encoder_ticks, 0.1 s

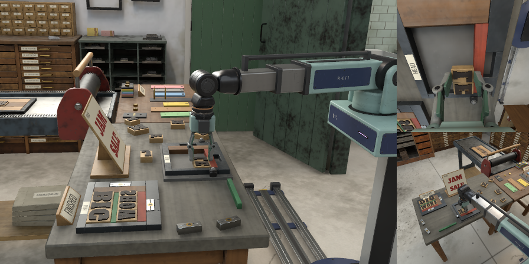R joints -12 89 75 100 0 -89 102, 673 129 903, 0 0 -100, -100 1 0, 47. Torso joints 647. Camera 861 1327 1395, -14 -94 -32, -99 14 3
1914,3065,75,100,2045,1033,3213,47,647

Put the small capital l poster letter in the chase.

1914,3064,74,100,2045,1034,3213,62,647
